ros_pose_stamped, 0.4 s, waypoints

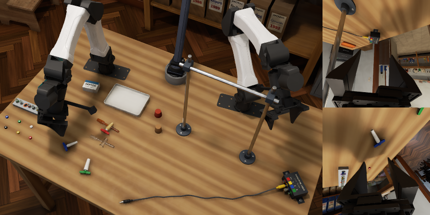R 435 -298 860, 40 -20 -89, 82 52 25, 57. L 212 437 943, 49 43 -76, -57 82 10, 75. Camera 995 286 2013, -54 -19 -82, -33 94 0
right_pose: {position: {x: 0.4349, y: -0.2980, z: 0.8595}, orientation: {x: 0.491, y: 0.840, z: 0.016, w: 0.230}}
right_gripper: {position: 0.0570}
left_pose: {position: {x: 0.2120, y: 0.4373, z: 0.9427}, orientation: {x: -0.265, y: 0.899, z: 0.149, w: 0.315}}
left_gripper: {position: 0.0750}

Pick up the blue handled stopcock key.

right_pose: {position: {x: 0.4587, y: -0.2865, z: 0.8457}, orientation: {x: 0.367, y: 0.885, z: -0.099, w: 0.269}}
